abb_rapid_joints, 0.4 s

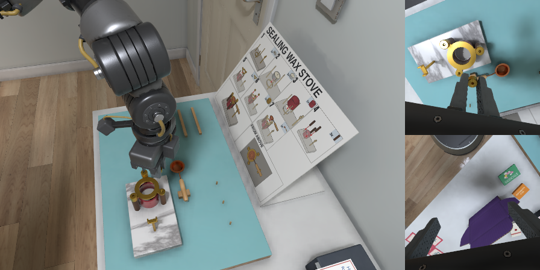R joints 148 12 -128 111 -49 45 -152, 451 -125 362, 0 0 -100, 36 93 0, 110. L joints 114 47 -120 117 -72 9 135, 466 335 153, 0 0 -100, 38 92 0, 15. Torso joints 720. Base. Camera 512 15 663, 9 62 -78, 100 -9 4
T_ROB_R: MoveAbsJ [148.0,12.2,-128.0,111.3,-48.5,44.7,-152.4], vmax, fine, tool0;
T_ROB_R: g_MoveTo 110.0;
T_ROB_L: MoveAbsJ [113.6,46.7,-119.7,116.7,-72.4,9.0,134.7], vmax, fine, tool0;
T_ROB_L: g_MoveTo 14.9;
Set_torso [720.2];
Set_base [0.0,0.0,0.0];

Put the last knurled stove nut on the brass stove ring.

T_ROB_L: MoveAbsJ [110.7,43.0,-118.3,116.9,-71.1,7.3,153.6], vmax, fine, tool0;
T_ROB_L: g_MoveTo 8.8;
Set_base [-0.1,0.0,0.0];
